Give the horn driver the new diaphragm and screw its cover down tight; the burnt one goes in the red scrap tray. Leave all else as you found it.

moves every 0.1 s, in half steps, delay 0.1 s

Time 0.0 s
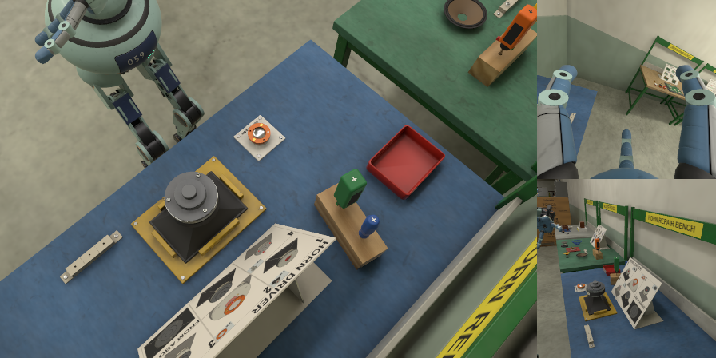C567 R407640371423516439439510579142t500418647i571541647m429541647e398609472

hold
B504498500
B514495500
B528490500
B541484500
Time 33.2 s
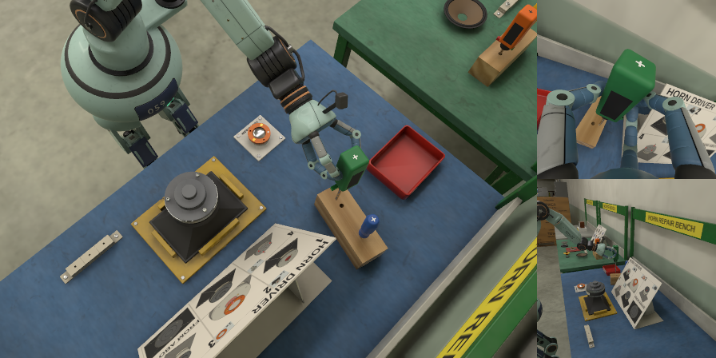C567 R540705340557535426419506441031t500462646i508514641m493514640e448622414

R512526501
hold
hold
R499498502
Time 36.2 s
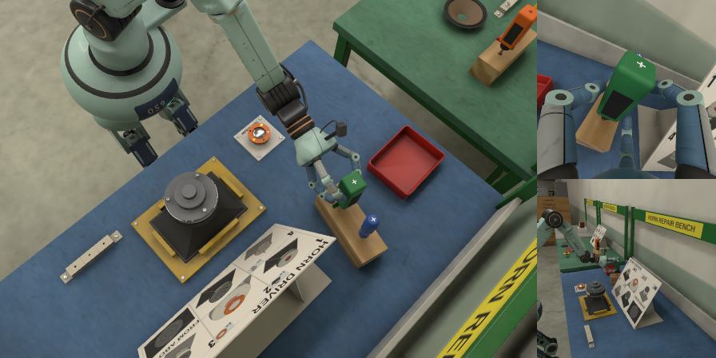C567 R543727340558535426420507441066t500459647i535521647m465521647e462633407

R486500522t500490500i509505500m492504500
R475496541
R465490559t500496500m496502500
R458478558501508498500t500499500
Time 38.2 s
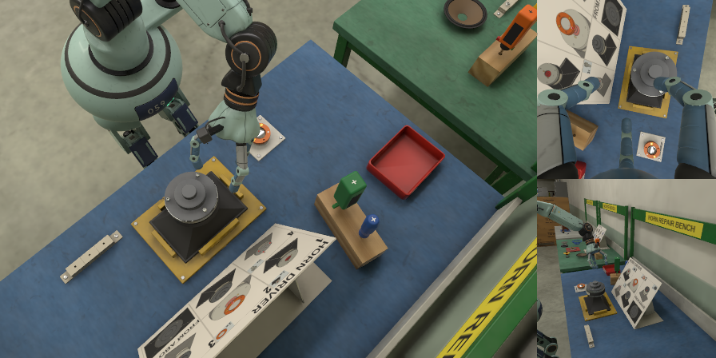C567 R477706340478589459466533588085t500449647i544525647m457525647e431614419

R437508481528550471500
R439516482528550471500
R445526484530550470500
R453538486528546471500
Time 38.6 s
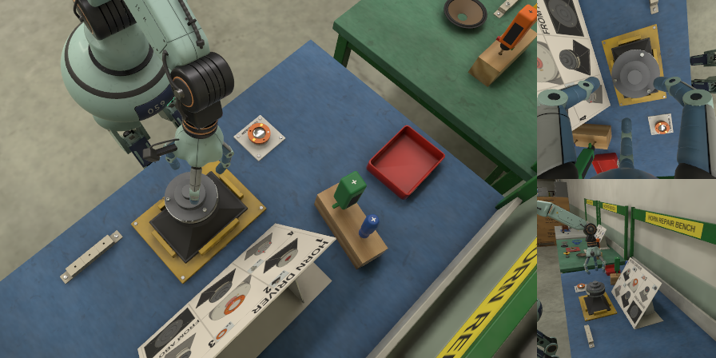C567 R464710337489598487508514599085t500449647i544525647m457525647e427614414

R470546490524534478500
R488544496515520486500
R496526499
R499506502501502498500
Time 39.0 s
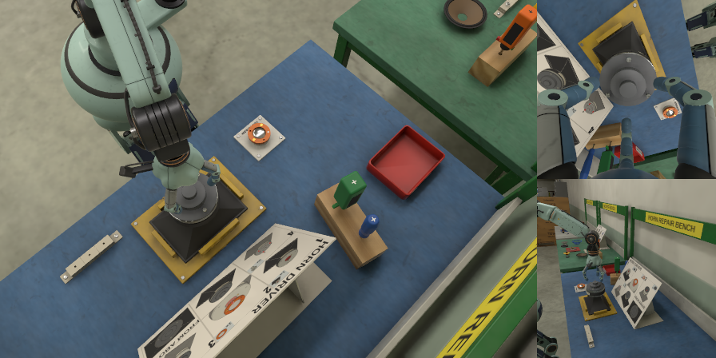C567 R460718336500600500526500597085t500449647i544525647m457525647e427616408

hold
R500500500
hold
hold
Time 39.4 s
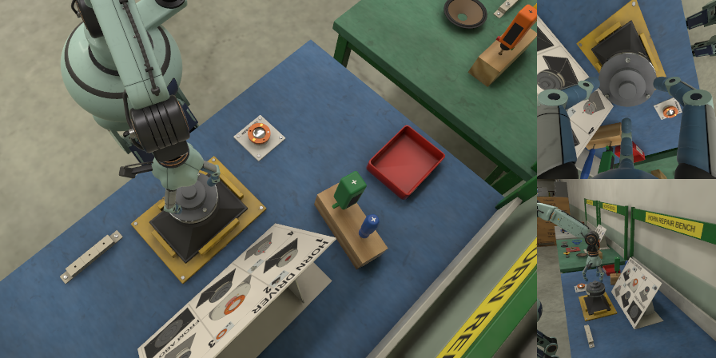C567 R460718336500600500526500596085t500449647i544525647m457525647e427616408

hold
R500510500t500502500i498499500m502499500
R499522502t500508499i490494499m510494499
R497526500t500504500i495497500m505497500
R498524499t500511499i487493498m513493498
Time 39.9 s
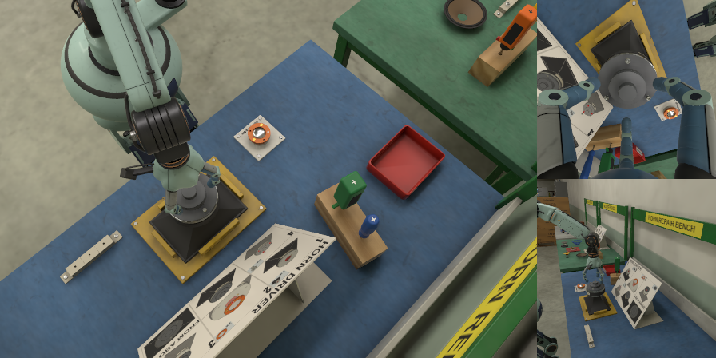C567 R460721337500600500526500596075t500454646i539523646m461522646e428617406

R498526499t500498500i503502500m497502500
R500528500
R500522500
R500514500m496502501
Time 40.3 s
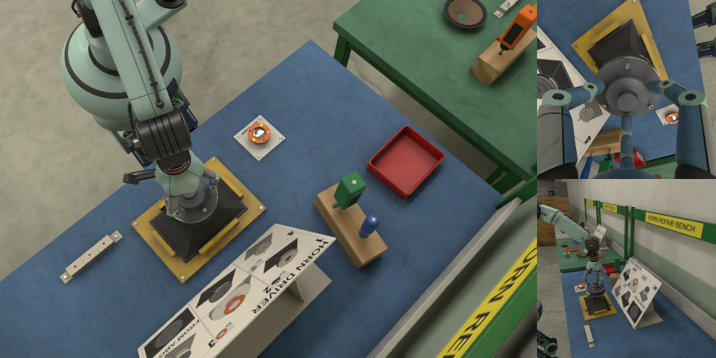C567 R460727337500600500526500596074t500454646i539523646m462522646e429618404

hold
Rm499500500
Rt500506501i495497501m505497500
Rt500512501i490494501m510494500
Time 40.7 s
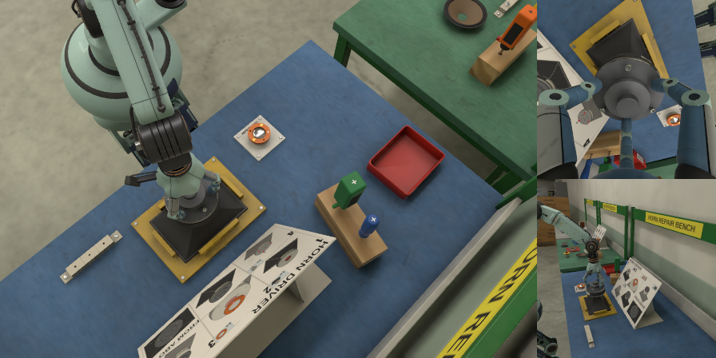C567 R460728337500600500526500596076t500454646i540523646m460523647e429618404

Rt500512500i490494500m510494500
Rt500501499i499499499m502499499
Rt500503498i492496497m509495497
Rt500511496i483491494m518490494
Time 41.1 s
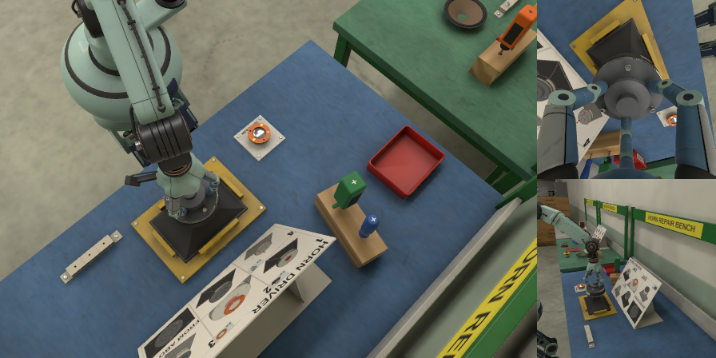C567 R460728336500600500526500596065t500461646i536520646m464520647e429618404

Rt500516496i478488493m522488493
R500500500t500515496
hold
hold
R500494500
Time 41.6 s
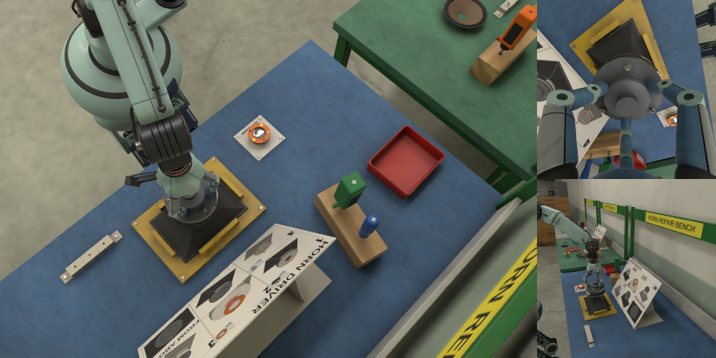C567 R460728336500600500526500597062t500462646i534519646m465519646e429618404

R500488500
R500484500
R500486500
R500490500
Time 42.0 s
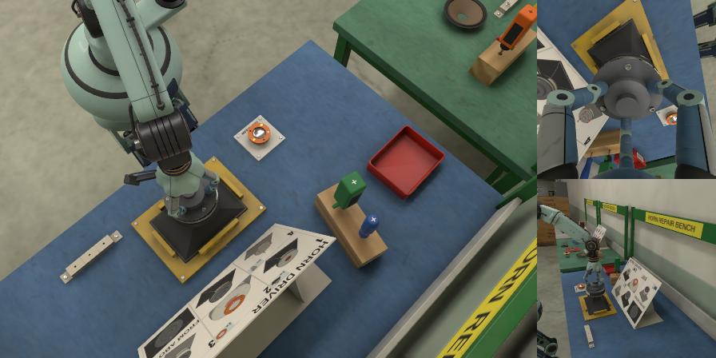C567 R460726336500600500526500596062t500462646i534519646m465519646e429618405

hold
hold
hold
R494474495
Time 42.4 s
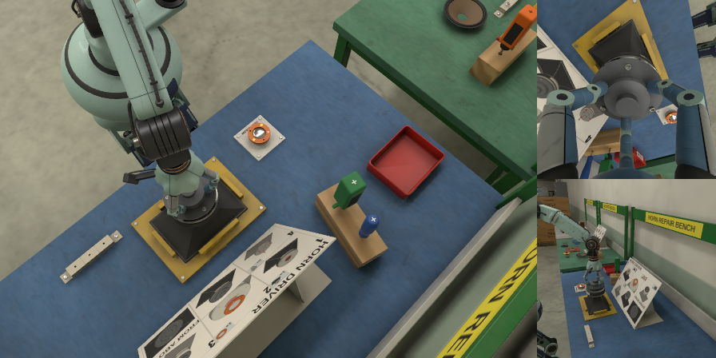C567 R460725336500600500526500596062t500462646i534519646m465519646e429618405

R483452483
R458462459
R437486437
R428502425
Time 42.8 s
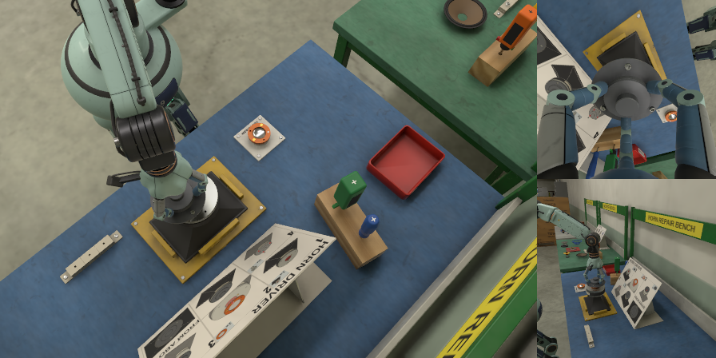C567 R451718328500600500526500596062t500462646i534519646m465519646e426618403

R423508422
R425514423
R427520424
R428530425
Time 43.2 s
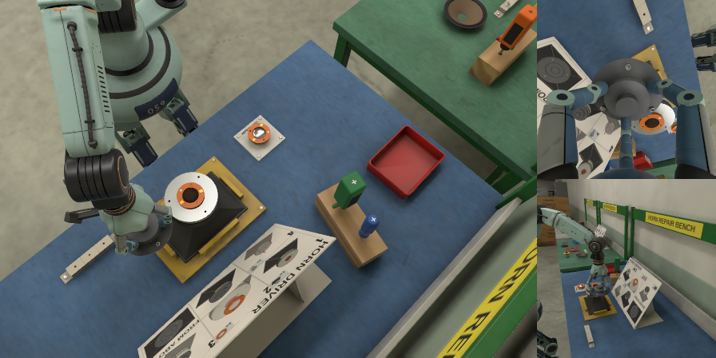C567 R435721311501600501526499596062t500462646i534519646m465519646e423624390

R432542433
R449564448i479490494m522490493
R466586465
R483600483
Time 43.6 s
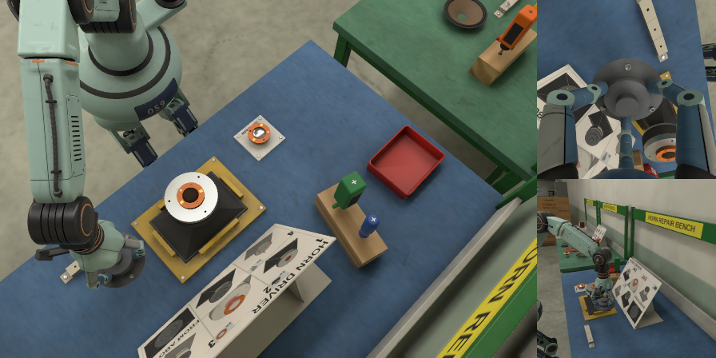C567 R424735300501600501526499597062t500462646i534519646m465519646e419633377

R495606494
R503602500
R503594502
R502570501
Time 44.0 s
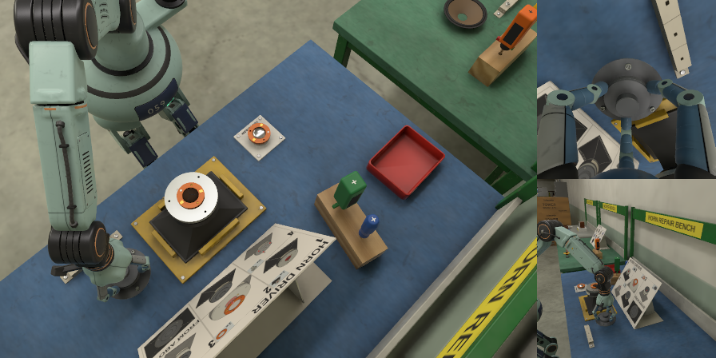C567 R423757299500600501526499597062t500462646i535519646m465520646e420642369

R500544500
R500524500
R500518503
R500510503
